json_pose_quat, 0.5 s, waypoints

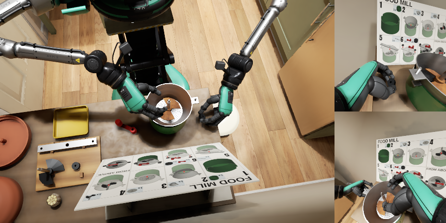R 457 -6 153, 0 72 -69, 100 0 0, 43, tips 15 18 124, 24 76 125, 6 76 125, -10 40 66, -22 40 59. L 498 142 32, 3 -70 -72, -100 -4 -1, 16, tips 15 -32 124, 24 -63 125, 5 -64 124, -10 -43 56, -22 -42 51. Base. Camera 736 -51 800, -35 9 -93, 24 97 0
{"right": {"position": [0.457, -0.006, 0.153], "rotation": [0.279, -0.650, -0.650, -0.279], "gripper": 0.043, "thumb": [0.015, 0.018, 0.124], "index": [0.024, 0.076, 0.125], "middle": [0.006, 0.076, 0.125], "ring": [-0.010, 0.040, 0.066], "little": [-0.022, 0.040, 0.059]}, "left": {"position": [0.498, 0.142, 0.032], "rotation": [0.259, 0.666, -0.644, 0.274], "gripper": 0.016, "thumb": [0.015, -0.032, 0.124], "index": [0.024, -0.063, 0.125], "middle": [0.005, -0.064, 0.124], "ring": [-0.010, -0.043, 0.056], "little": [-0.022, -0.042, 0.051]}, "base": [0.000, 0.000, 0.000]}

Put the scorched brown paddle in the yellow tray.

{"right": {"position": [0.457, 0.009, 0.138], "rotation": [0.271, -0.652, -0.650, -0.282], "gripper": 0.032, "thumb": [0.015, 0.025, 0.124], "index": [0.024, 0.068, 0.125], "middle": [0.006, 0.068, 0.125], "little": [-0.021, 0.040, 0.059]}, "left": {"gripper": 0.001, "thumb": [0.016, -0.049, 0.118], "index": [0.023, -0.058, 0.124], "middle": [0.005, -0.052, 0.119], "ring": [-0.011, -0.042, 0.056]}}
